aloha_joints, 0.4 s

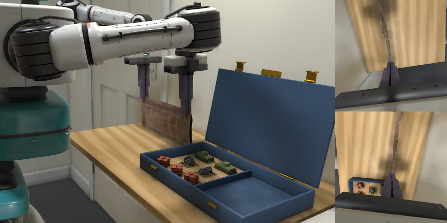R joints 99 17 -91 84 -84 92 -26, 498 -47 128, 6 0 -100, 100 5 6, 2. L joints 116 43 -113 100 -74 81 -35, 481 215 127, 5 0 -100, -100 -4 -5, 2. Torso joints 274. Base. Camera -64 -913 364, 48 84 -23, 87 -49 3
[2.028, 0.744, -1.971, 1.741, -1.299, 1.414, -0.612, 0.02, 1.736, 0.304, -1.584, 1.469, -1.469, 1.600, -0.458, 0.02, 0.274, 0.000, 0.000, 0.000]

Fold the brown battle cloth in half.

[2.013, 0.865, -2.020, 2.046, -1.471, 1.302, -0.408, 0.00, 1.690, 0.397, -1.634, 1.788, -1.585, 1.503, -0.224, 0.00, 0.274, 0.000, 0.000, 0.000]
